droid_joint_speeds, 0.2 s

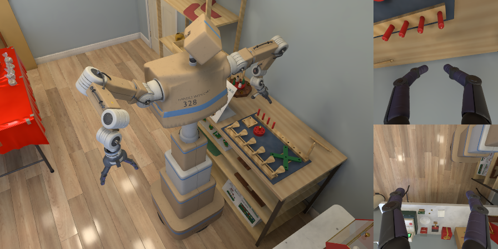R joints -7 132 1 103 -70 39 23, 288 -520 467, 0 0 -100, 0 100 0, 126, tips 0 -74 146, 0 74 147. L joints -16 101 -89 122 32 -54 64, 25 640 182, 10 57 -82, -98 18 0, 32, tips 0 25 146, 0 -24 147. Torso joints 687. Base. Camera 959 -619 1417, -59 37 -72, 51 86 2

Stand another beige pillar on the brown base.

[0.01, 0.00, 0.00, 0.01, 0.00, 0.00, 0.00, 0.00, 0.000, 0.000, 0.000, 0.000, 0.000, 0.000, 0.39, 0.15, 0.71, -0.07, -1.27, 0.20, 0.14, 0.75, 0.000, 0.000, 0.000, 0.000, 0.000, 0.000, 0.000, 0.000, 0.000, 0.00]
